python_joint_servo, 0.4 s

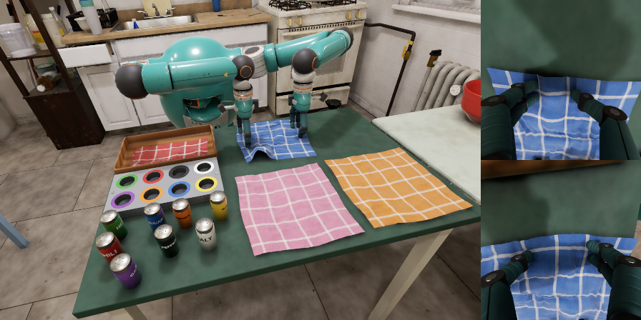R joints 141 27 -80 93 105 -88 -80, 420 116 16, -1 -1 -100, -100 7 1, 82, tips 0 -51 146, 12 46 146, -12 49 146. L joints 123 101 -74 125 -74 90 46, 438 303 17, 1 0 -100, 99 -13 0, 48, tips 0 23 145, 12 -42 146, -12 -42 146. Torso joints 224. Base. Camera 1132 -19 480, -78 12 -61, 20 98 -6
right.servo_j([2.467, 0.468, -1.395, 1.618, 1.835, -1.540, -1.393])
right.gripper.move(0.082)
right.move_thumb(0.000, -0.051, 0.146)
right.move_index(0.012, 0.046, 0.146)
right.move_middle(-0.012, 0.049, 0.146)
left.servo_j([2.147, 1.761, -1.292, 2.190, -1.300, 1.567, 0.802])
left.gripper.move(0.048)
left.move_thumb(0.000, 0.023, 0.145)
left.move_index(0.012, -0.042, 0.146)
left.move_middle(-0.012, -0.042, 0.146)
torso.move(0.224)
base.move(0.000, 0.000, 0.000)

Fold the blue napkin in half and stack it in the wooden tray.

right.servo_j([2.466, 0.468, -1.400, 1.622, 1.824, -1.536, -1.390])
right.gripper.move(0.001)
right.move_thumb(0.000, -0.004, 0.135)
right.move_index(0.012, 0.008, 0.140)
right.move_middle(-0.012, 0.009, 0.140)
left.servo_j([2.144, 1.763, -1.293, 2.193, -1.306, 1.560, 0.803])
left.gripper.move(0.041)
left.move_thumb(0.000, 0.016, 0.145)
left.move_index(0.012, -0.041, 0.146)
left.move_middle(-0.012, -0.041, 0.146)
